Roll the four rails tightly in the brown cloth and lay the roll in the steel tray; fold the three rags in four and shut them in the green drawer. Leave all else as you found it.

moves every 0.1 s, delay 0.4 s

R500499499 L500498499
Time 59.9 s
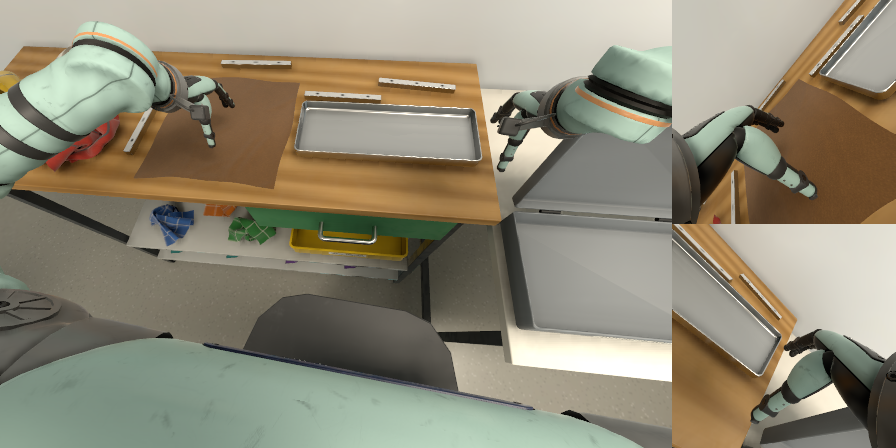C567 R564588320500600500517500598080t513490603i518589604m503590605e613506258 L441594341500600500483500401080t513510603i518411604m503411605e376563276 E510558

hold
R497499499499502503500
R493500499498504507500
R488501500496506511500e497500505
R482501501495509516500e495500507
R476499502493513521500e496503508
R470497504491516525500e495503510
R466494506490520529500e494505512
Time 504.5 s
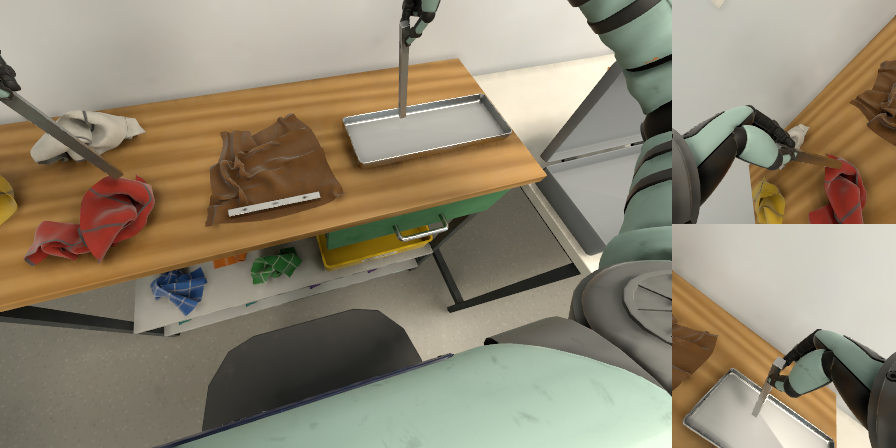C564 R530558359480598494473500596003t515529603i513551604m505538553e603546303 L410551312500600500527500404002t513467603i517455604m503449605e371547245 E485555

Rt500515494 B487524500
B483531500
B480537499
B477543499
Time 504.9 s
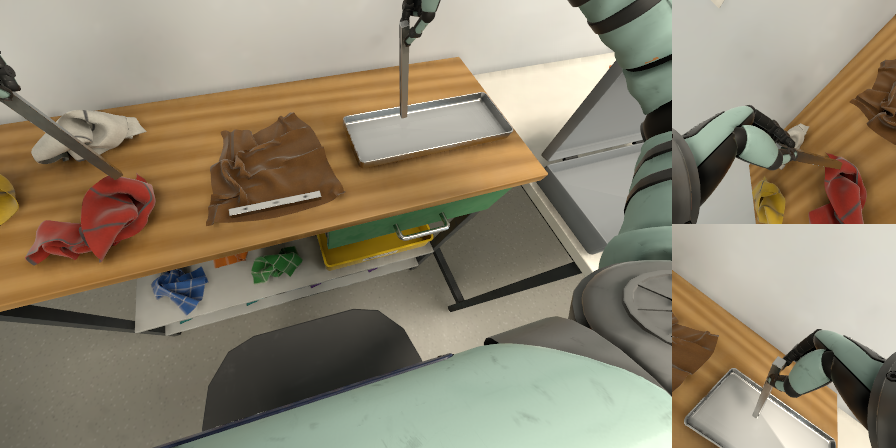C564 R529559358479598494473500596003t515529603i513551604m505538553e602546302 L410551311500600500527500404002t513467603i517455604m503449605e370547244 E485555

B473548500
B471552500
B469555500
B468559499
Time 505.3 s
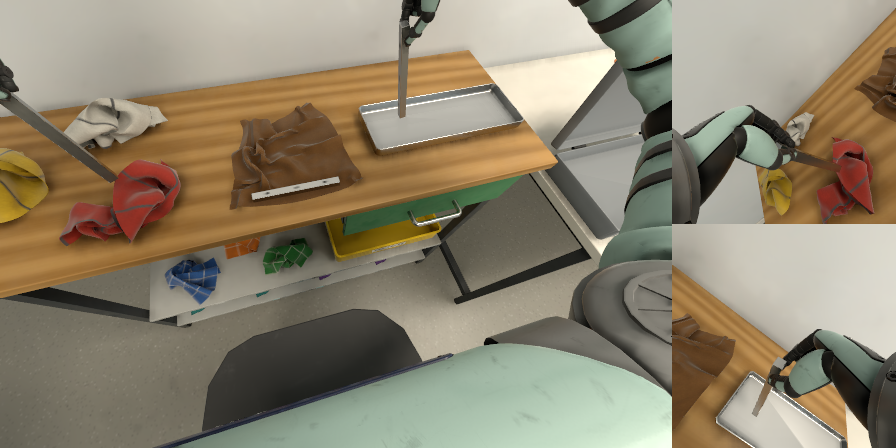C564 R529558358480598494473500596003t514529603i513550604m505538553e600546300 L410551311500600500527500404002t513467603i517455604m503449605e369547242 E485555

B467560499
B467561500
B467561500
B467559499
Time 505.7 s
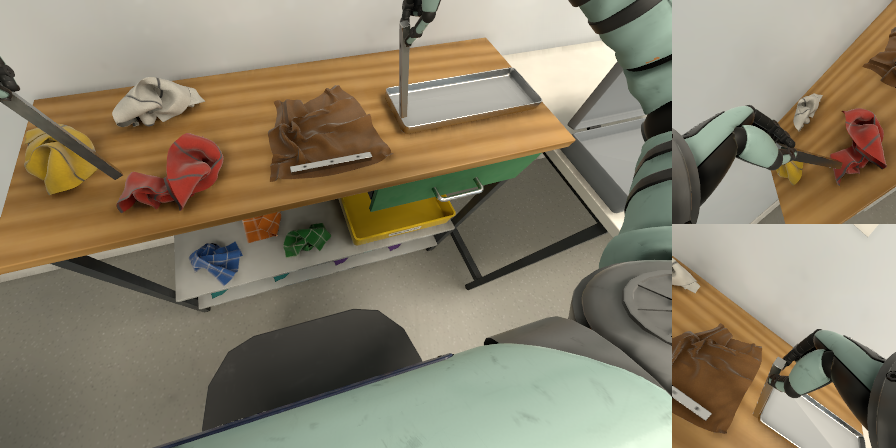C564 R529558358480598494473500596003t514529603i513550604m505538553e602546302 L410551311500600500527500404002t513467603i517455604m503449605e371547244 E485555

B468557499
B470555500
B472551500
B475545500
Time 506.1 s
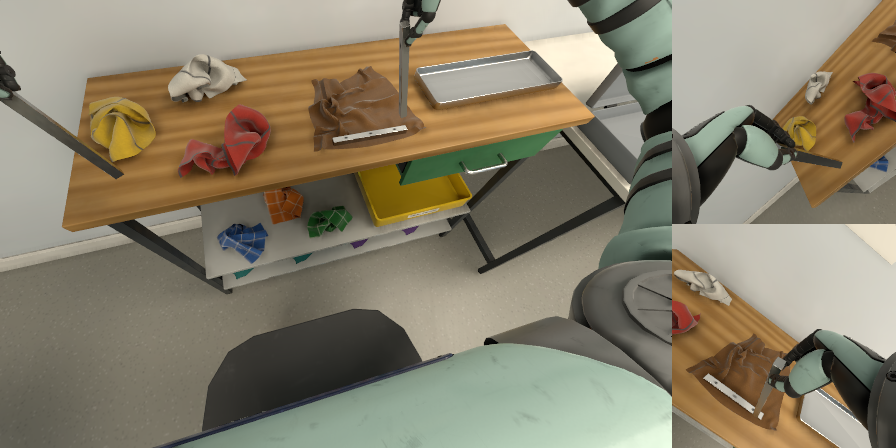C564 R530558359480598494473500596003t514528603i513550604m505538553e603546303 L410551312500600500527500404002t513467603i517455604m503449605e371547245 E485555

B478540500
B481535499
B484528499
B488521500
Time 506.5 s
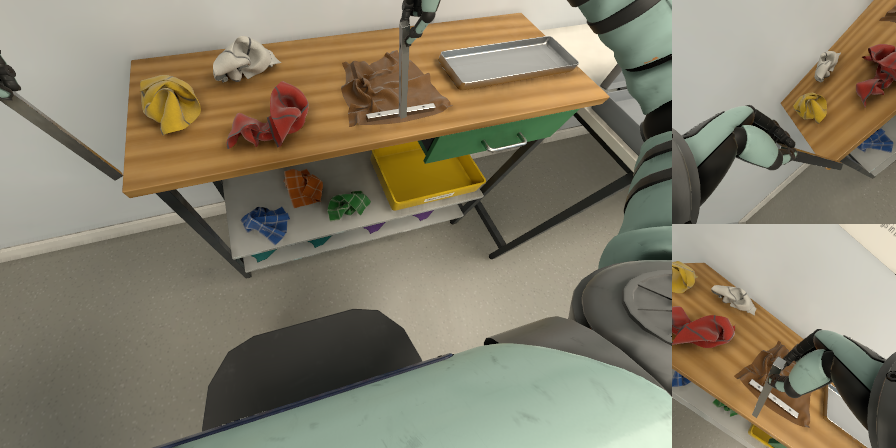C563 R530558359480598494473500596003t514528603i513550604m505538553e603547303 L410551312500600500527500404002t513467603i517455604m503449605e372547246 E485555

B493513500
Rt500516495i503483493 B497506500
hold
hold
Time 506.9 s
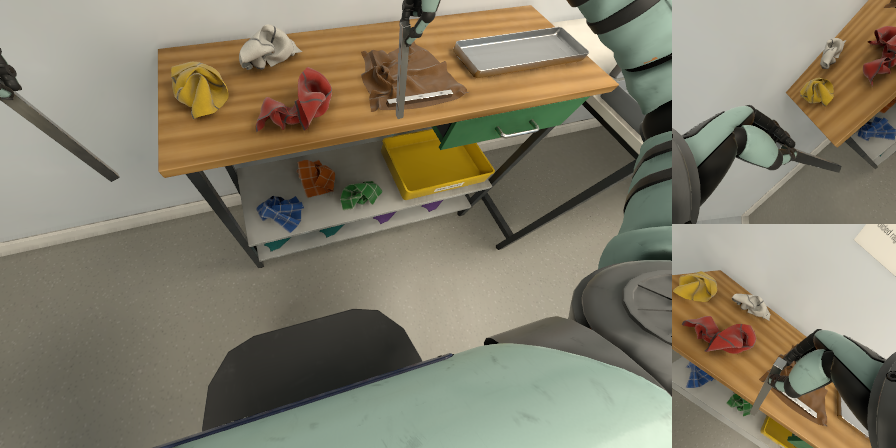C563 R530558359480598494473500596003t514528603i513550604m505538553e604547303 L410551312500600500527500404002t513467603i517455604m503449605e372547246 E485555

hold
hold
hold
hold
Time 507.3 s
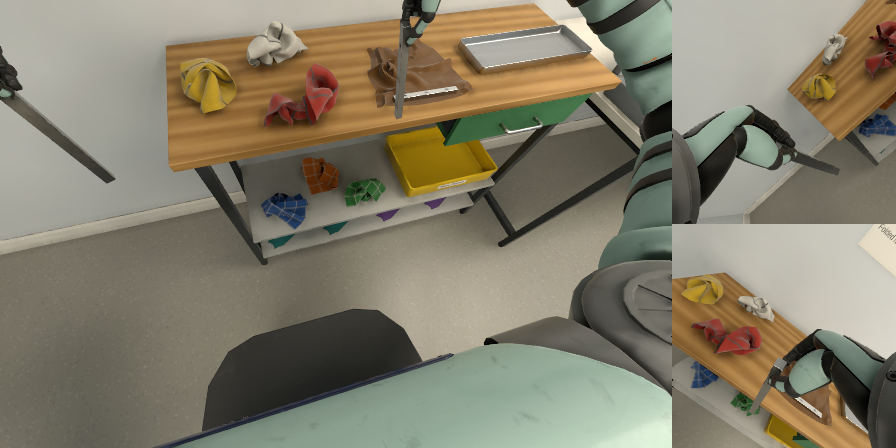C564 R530559359480598494473500596003t514528604i513550604m505538553e603547303 L410551312500600500527500404002t513467603i517455604m503449605e372547246 E485555

hold
hold
R503507491 L497510495
R505516483 L493522491
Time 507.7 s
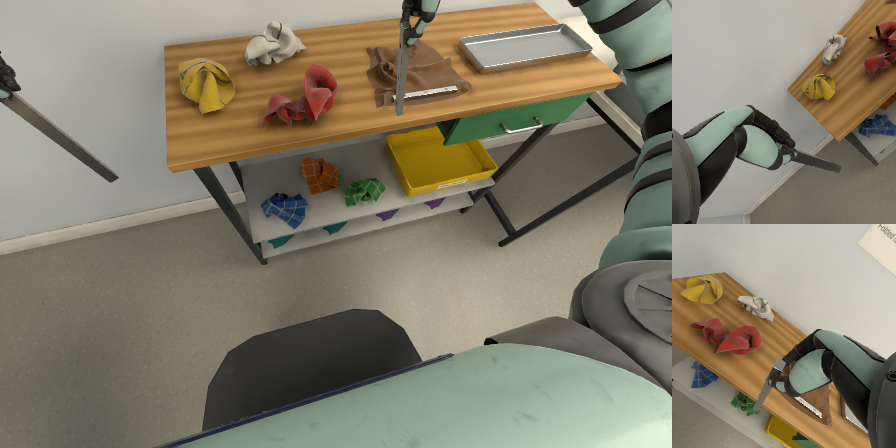C564 R530558359480598494473500596003t513528604i513550604m505538553e603546303 L410551312500600500527500404002t513467603i517455604m503449605e371547245 E485555

R505519481500501500500 L491525489e498528487
R505518481 L491525489500501500500
R506519482 L491526490
R506520482 L492526491
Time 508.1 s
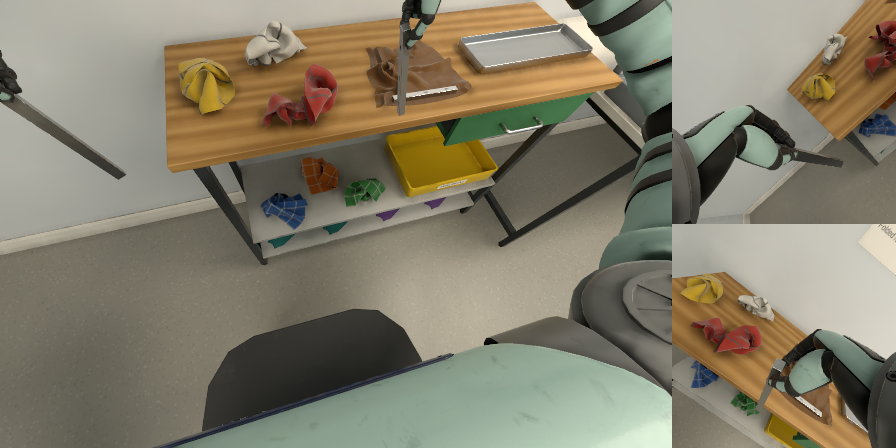C564 R530561356480598494473500596003t513528604i513550604m505538553e606548300 L409555311500600500527500404002t513467603i517455604m503449605e370552241 E485555

R506519482500501500500 L492526491e504529486
R506519482 L492526490500501501500
R505519482 L491526490t497490496m501510496
R505520482500500499500 L492527490
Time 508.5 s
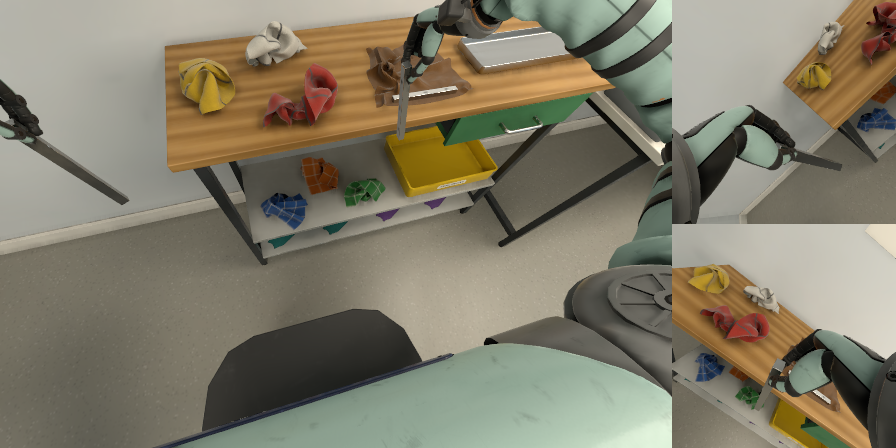C564 R532570350479598494474500597003t513528604i513550604m505538553e610550296 L405565307501600500526500403002t513467603i517455604m503449605e370561237 E485555

R505525487500499499500e505515490 L494530492e512531485
R504531493500498500500e503522492 L497533495499499500500e515534488
R503534496500497500500 L499534496500498500500
R502535496500497500500t502517493i503484493 L499534496
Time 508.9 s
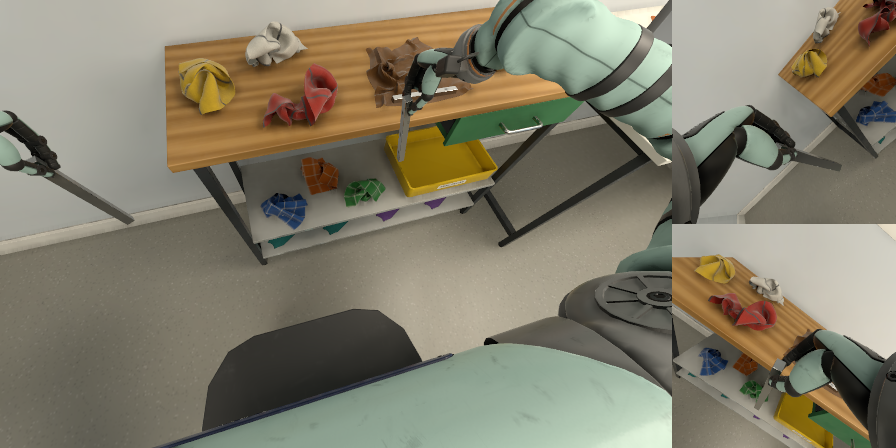C564 R534579342479598495475500597003t513528604i513550604m505538553e615552289 L401578304500600501525501403002t513467603i517455604m503449605e372574229 E485555

R503534495500497500500 L499534495500499500500
R503534494500497500500 L499534495500498500500
R503535494500498499500 L498534495e519523485
R503535495500498499500 L498535495500499501500
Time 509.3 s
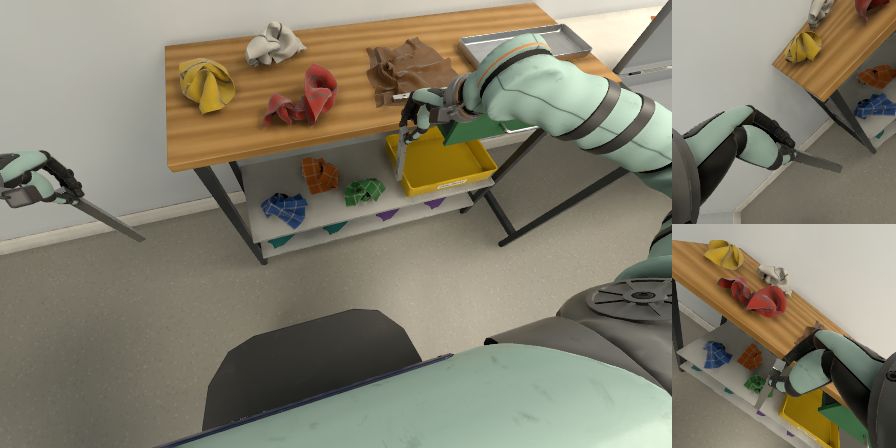C564 R536595339480598494471500596003t513528604i513550604m505538553e618562283 L399595301500600500527500404002t512467603i517455604m503449606e379590219 E485555

R503534496500497500500 L498535496500498501500
R502534495500497500500 L499534496
R503534495501497500500 L499534495500499500500
R503534495501497500500 L498534495500498500500
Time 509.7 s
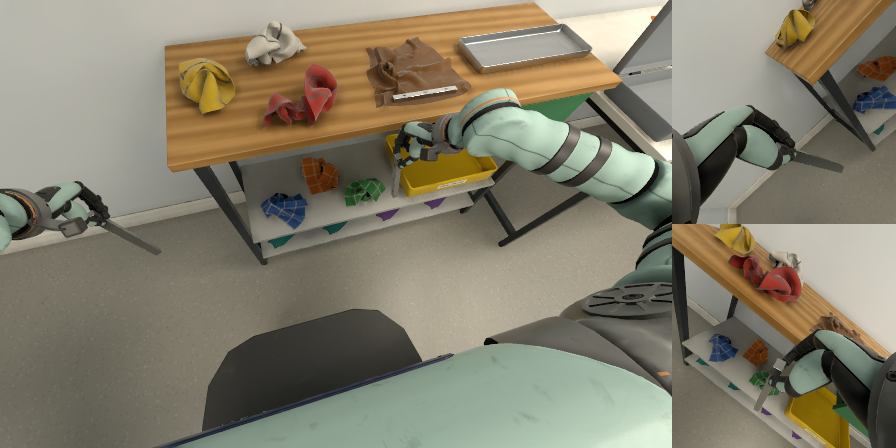C564 R537609337480598493468500595003t513528604i513550604m505538553e618569280 L398609300500600500528500404002t512467603i517455604m503449606e385598214 E485555

R503534495500497500500 L498534495
R502534495500498500500 L498534496501499500500
R502534496501498500500 L498534496501499500500
R502534495501497500500 L499533494500498500500
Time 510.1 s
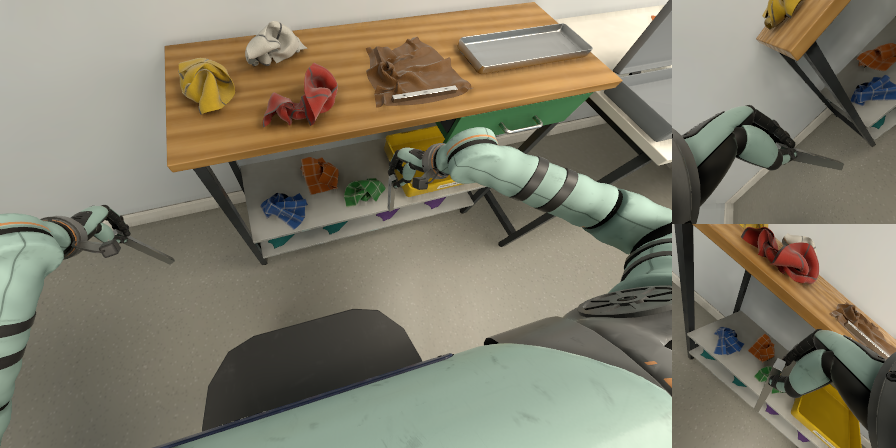C564 R538626335481598492464500593003t513528604i513550604m505538553e617577275 L398625298500600499530500405002t512467603i517455604m503449606e391604207 E485555

R502532492500495500500 L500528489500497500500
R502530489500493500500 L501523483501497500500
R501530487501493500500 L502520480501496500500
R500530487501493500500 L501520479500496500500
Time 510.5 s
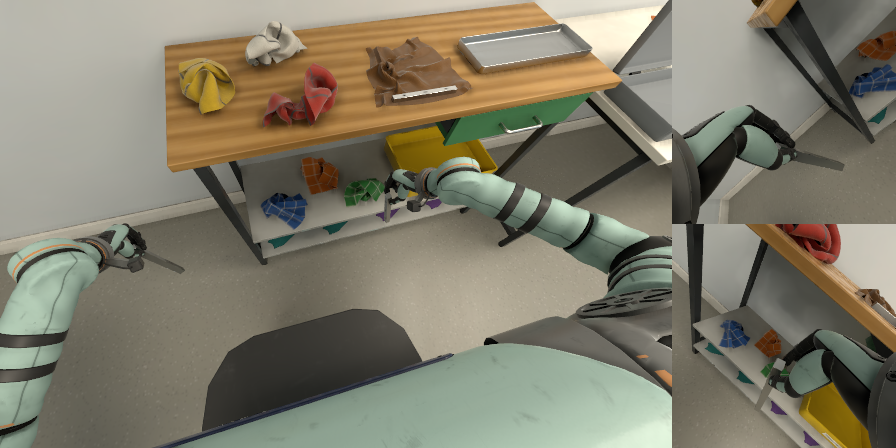C564 R539644334481598492459500591003t513528604i513550604m505538553e614587270 L397644297500600500533500405002t512467603i517455604m503449606e397608201 E485555

R500529488500493500500 L501520480500496500500
R501529489500492500500 L501520481500496500500
R501530489500492499500 L501520481500496500500
R501530488500493499500 L501521480500496500500
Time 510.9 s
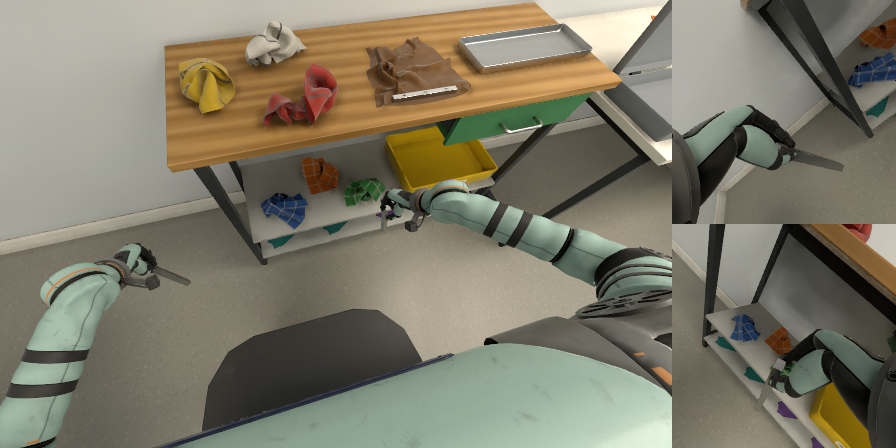C564 R539657330481598490452500588003t513528604i513550604m505538553e612590268 L397654291500600500537500407002t512467603i517455604m503449606e401609195 E485555

R500529488500493500500 L501521479500496500500
R500529488500492500500 L502520480500497500500
R500530488500492500500 L502520481500497500500
R500530487500493500500 L501520480500496500500
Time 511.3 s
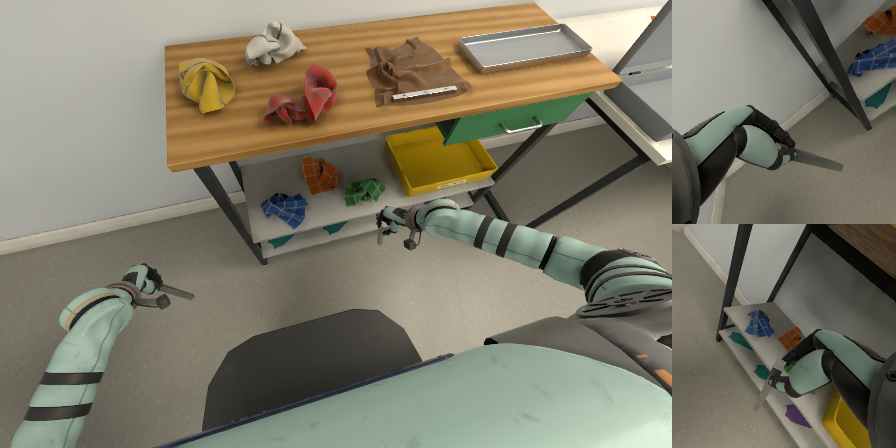C564 R540672325483598488442500581003t513528604i513550604m505538553e609593270 L397664283500600500542500409002t512467603i517455604m503449606e406610188 E485555

R499530487500493500500 L501520480500496500500
R501530488500493500500 L501521480500496501500
R503530490500493499500 L501521480500496500500
R504529490500492499500 L501520481500496500500
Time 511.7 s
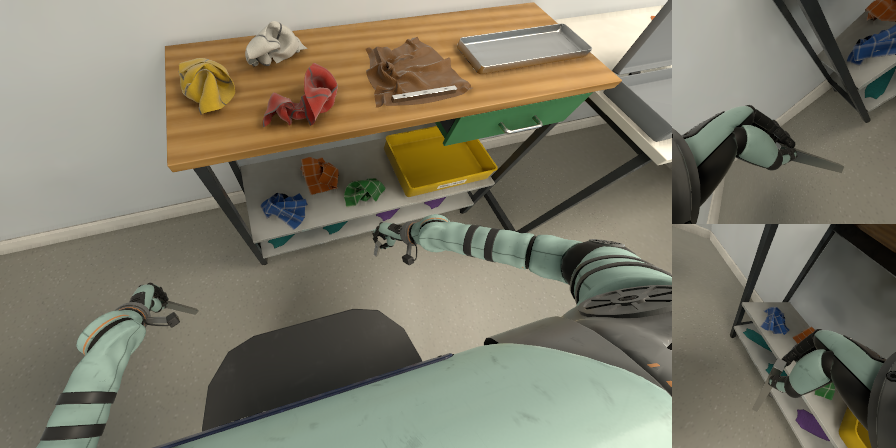C564 R539686320484598486432500574003t513528604i513550604m505538553e605594275 L398674274500600500547500412002t512467603i517455604m503449606e412611182 E485555

R502530488500492499500 L502520480500496500500
R501528488500493499500 L502518481501497500500
R500516492500496499500 L501510488
L500502496500499500500
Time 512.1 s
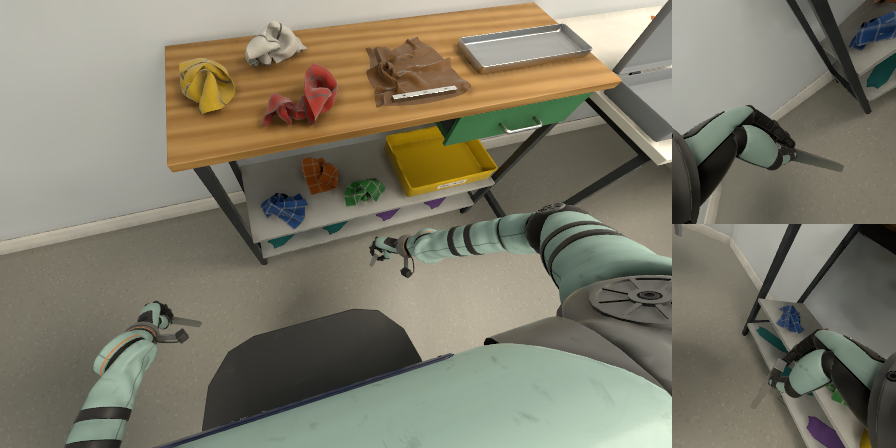C564 R539701315486598485425500566003t513528604i513550604m505538553e592593290 L398684265500600500553500415002t512467603i517455604m503449606e418611178 E485555

hold
hold
hold
hold
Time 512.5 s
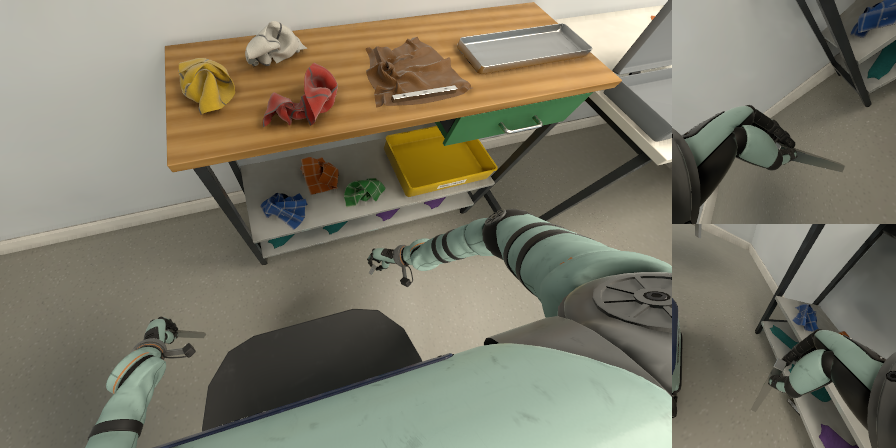C564 R540712311487598483419500559003t513528604i513550604m505538553e579600291 L399692259500600500556500417002t512467603i517455604m503449606e423612175 E485555

R500500498t503517494 L500500499
R500504498e501507499 L500504499e503506501
R501510498500499500500e506513500 L501509499e507512501
R501515499e510519501 L501514498499500500500e507518500
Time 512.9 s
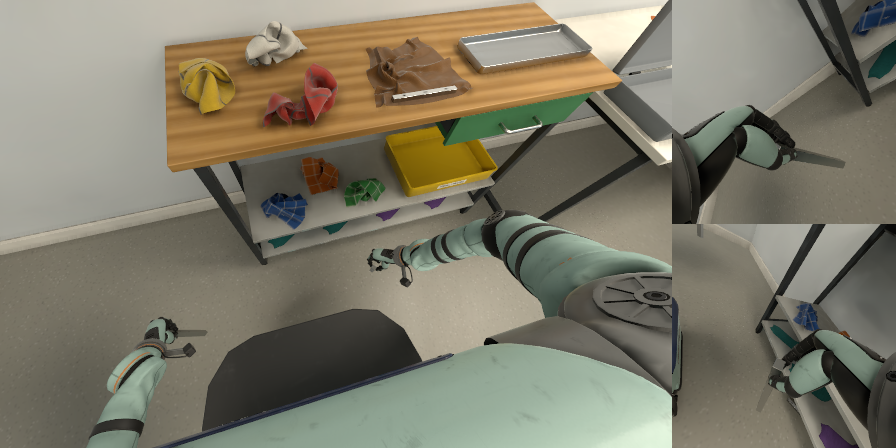C564 R540712310488598483419500559003t513528604i513550604m505538553e579600291 L398692259500600500557500418002t512467603i517455604m503449606e423612176 E485555

R501519500500500500500e511523501 L500518499e507521501
R500523499e507527500 L500523499e507523503
R500525498e504528500 L501525499e507523504
R500522499500500500500e506525501 L500522499e505522503
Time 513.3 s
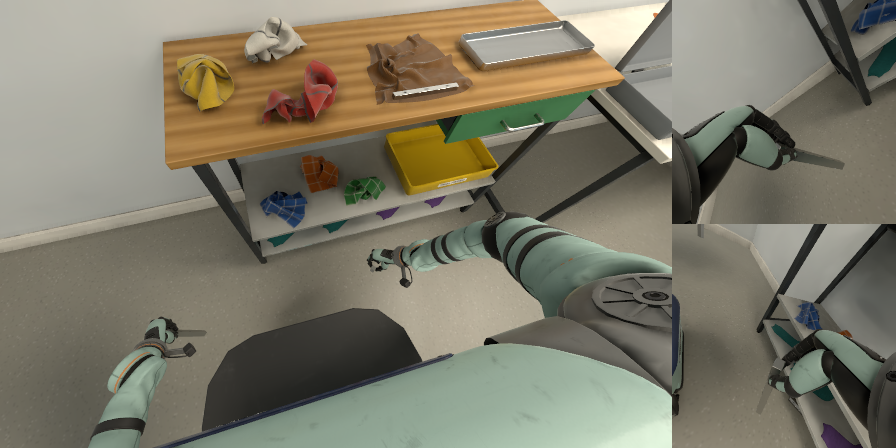C564 R541712308488598483419501558003t513528604i513550604m505538553e581602289 L399692257500600500557500418002t512467603i517455604m503449606e426613175 E485555

R500519499e510523502 L500519499e504521501
R500518499e511523502 L500518499500500500500e503520501
R501517499500500501500e511522502 L500517499e503520500
R501518500e510522502 L501517499e503520501
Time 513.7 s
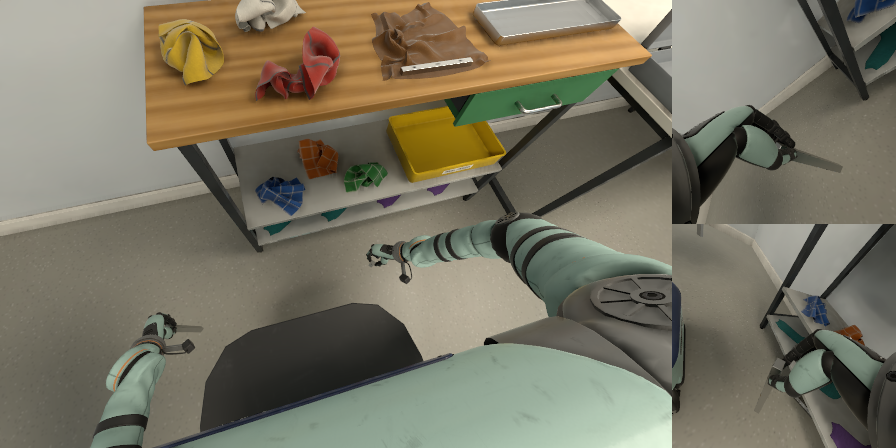C567 R542712302488598482419501558003t513528604i513550604m505538553e584601283 L401692251500600499556499417002t512467603i517455604m503449606e429610170 E485555

R500519500e509524501 L500519499e503520501
R500518500e511523501 L500518499e502520501
R500517499e511523501 L500518500e502521501
R500518499e510524500 L500519499e503521502
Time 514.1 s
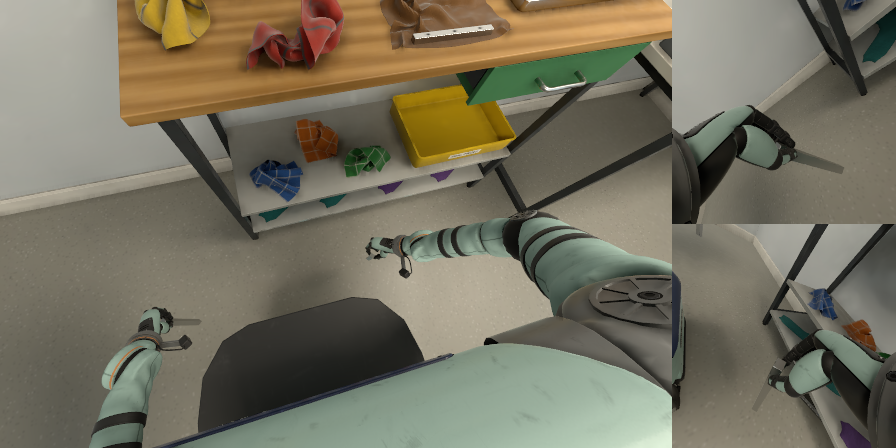C570 R544709294488598482419501559003t513528604i513550604m505538553e592600276 L402688244500600498556498417002t512467603i517455604m503449606e432607164 E485555

R500518500e509524500 L500518500e503521502
R500518500e509524500 L500518500e502520502
R500517499e510524499 L500517500e502520501
R499518500t502517493i502485494e509525499 L500518499e503520502
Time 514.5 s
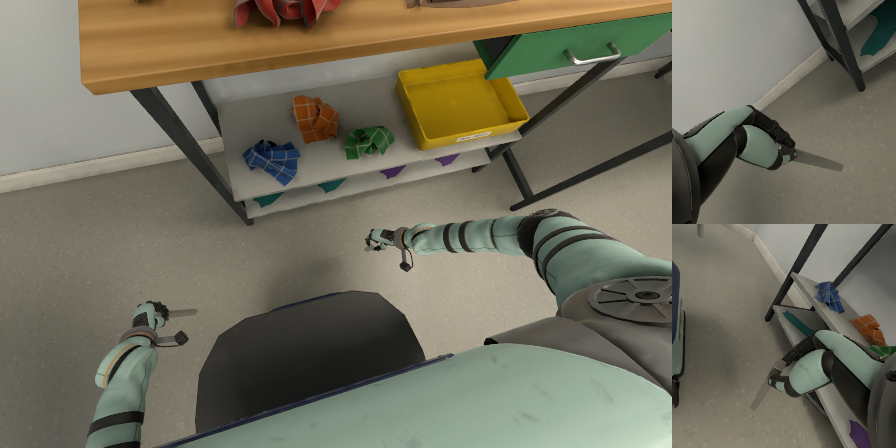C573 R546705288488598482419501559003t513528604i513550604m505538553e597596269 L404685238500600498556498417002t512467603i517455604m503449606e434602158 E485555

R500517500e509524498 L500517500e503520502
R500516501e509524498 L500517501e503520502
R499515501e509523498 L500516501e503519502
R499512502e510522497 L500513501501500500500e503518501
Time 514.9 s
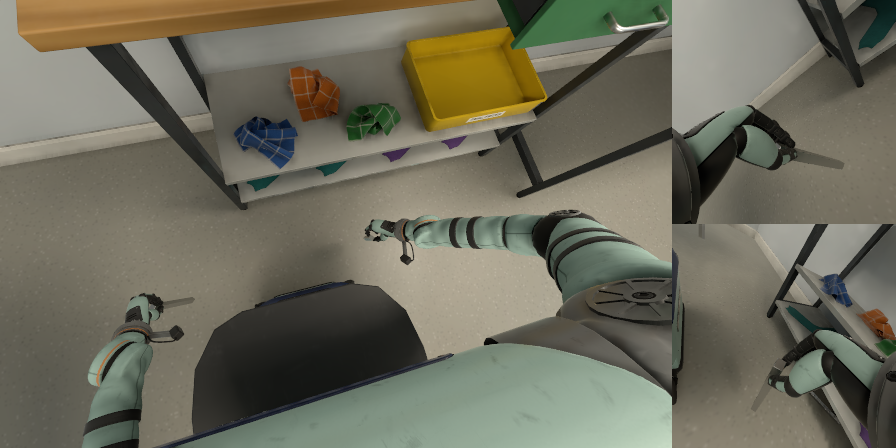C577 R548700280488598482420501559003t513528604i513550604m505538553e603593261 L406679231500600498555498417002t512467603i517455604m503449606e437597152 E485555

R500507502501501500500e511518496 L499508501e503515500
R500502502502501500500e506510498 L499502501501500501500
R499498501
L500498499501500500500
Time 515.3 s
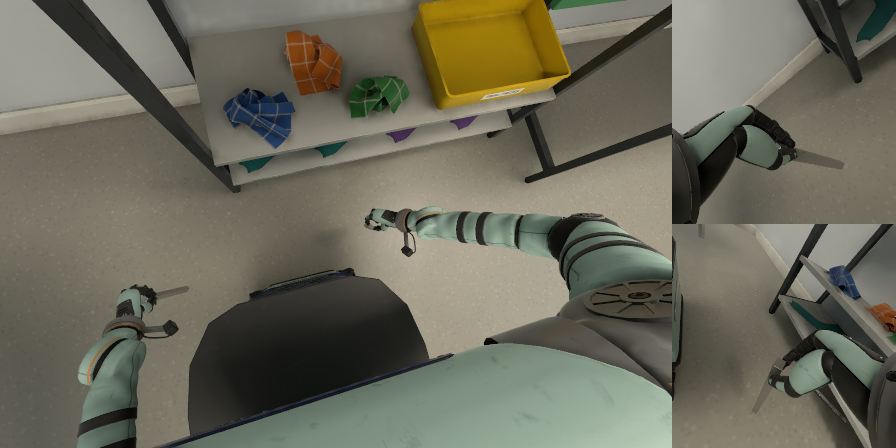C580 R550693272488598482420501560003t514529604i513550604m505538553e609588251 L407673225500600498554499416002t512467603i517455604m503449606e439591145 E485555

L500500499
hold
hold
R505504492500497499500
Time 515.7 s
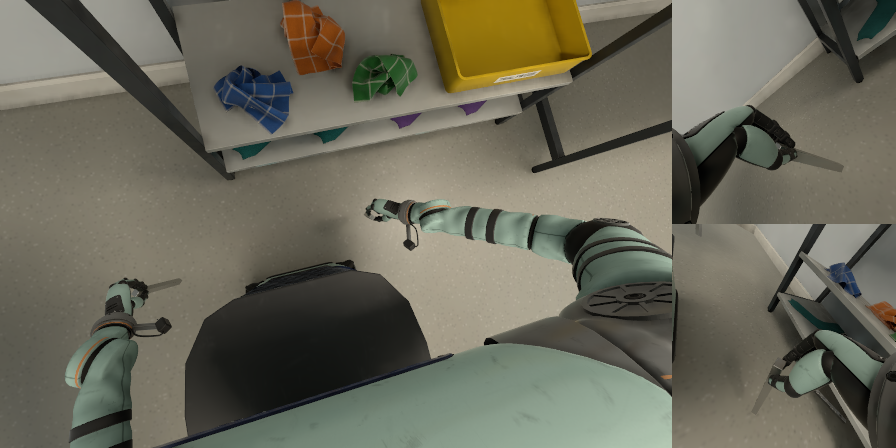C581 R551687269487598484421500561003t514529604i513550604m505538553e613584244 L408666222500600500554500416002t512467603i517455604m503449606e441586141 E485555

R509509485500494499500
R511511483500493498500
R511510484500493497500
R510510483500492498500
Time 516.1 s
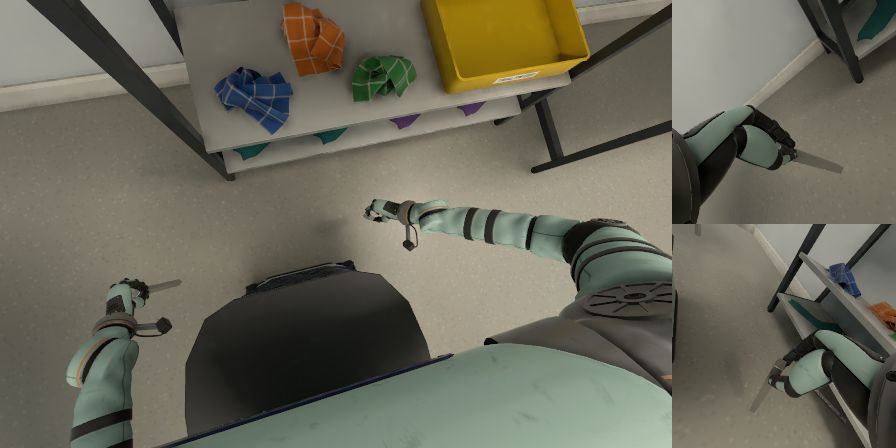C581 R551688269487598483421500561003t514529604i513551604m505538553e613585245 L408667222500600500554500416002t512467603i517455604m503449606e440587141 E485555

R510510483500493498500
R510510484500493497500
R510510484499493498500
R511510484500493498500
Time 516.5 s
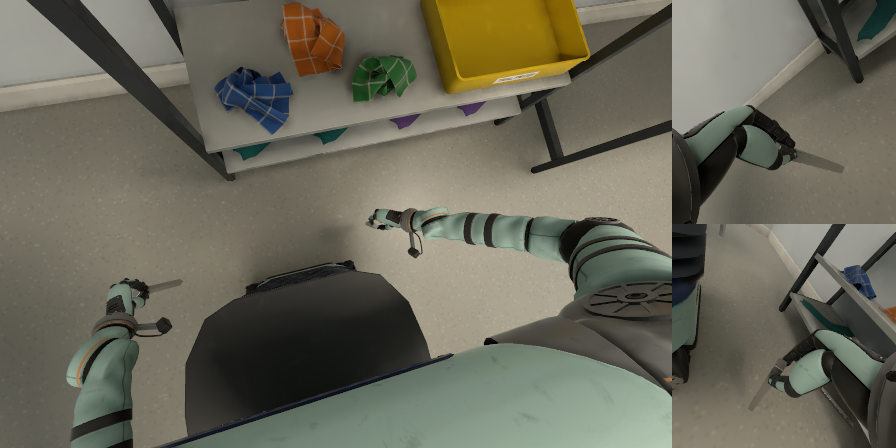C581 R555692263492598483415502553003t514529604i513551604m505538553e612585246 L408667222500600500554500416002t512467603i517455604m503449606e440587141 E485555

R510509485500493497500
R506505490
hold
hold
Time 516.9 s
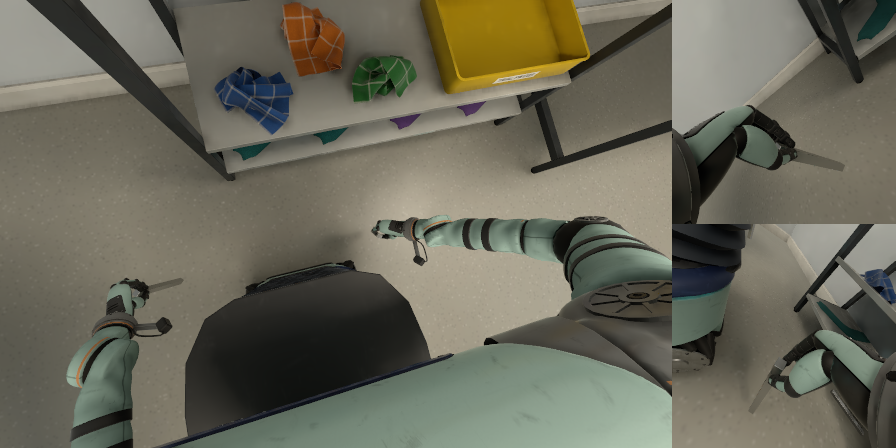C581 R560698255497598482409505542003t514529604i513551604m505538553e610587246 L408667222500600500554500416002t512467603i517455604m503449606e440587141 E485555

R500498499
hold
B506500500
Rt501516494i503484493 B518498500
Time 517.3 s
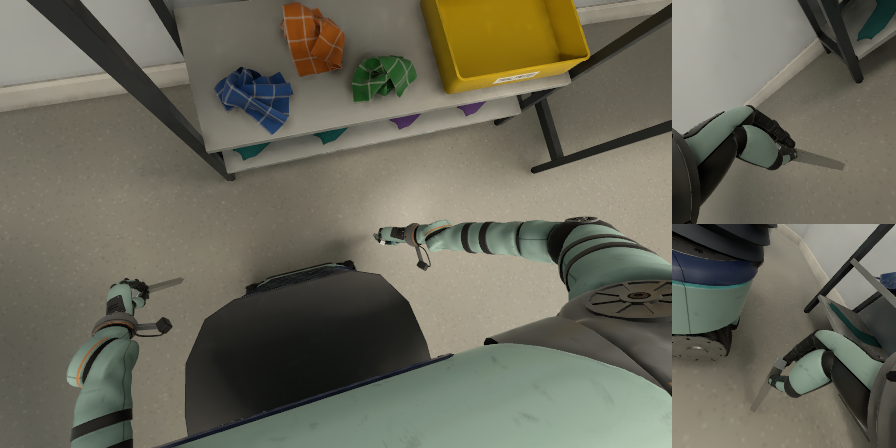C581 R563701251500598481408507538003t514529604i513551604m505538553e609588246 L408667222500600500554500416002t512467603i517455604m503449606e440587141 E485555

B530497500
B541496500
B550495501
B556495501
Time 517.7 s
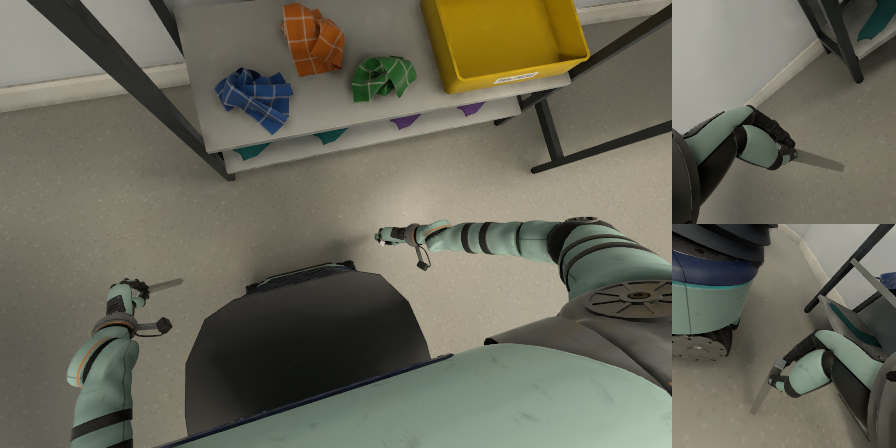C581 R562701252500598482408507538003t514529604i513551604m505538553e609589247 L408667222500600501554501416002t512467603i517455604m503449606e440587142 E485555

B561494500
B563494500
B561494501
B557495501
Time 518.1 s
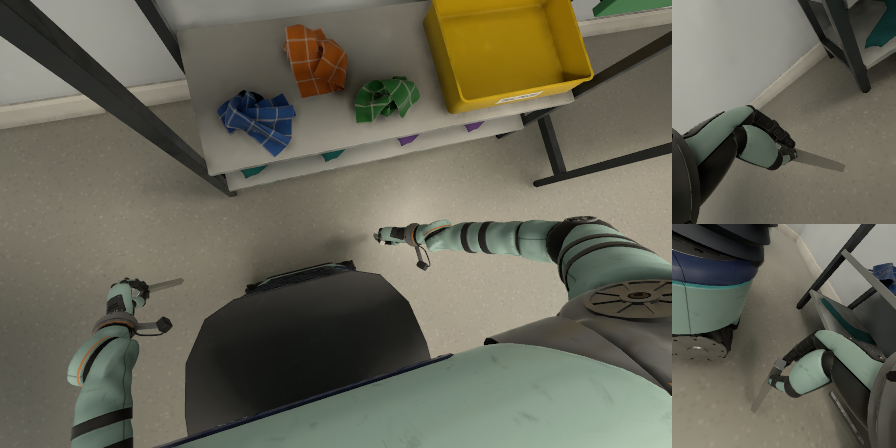C581 R562701252500598481408507538003t513529604i513550604m505538553e609588247 L408667222500600500554500416002t512467603i517455604m503449606e440587142 E485555

B551495500
B542496500
B531497500
B519498500
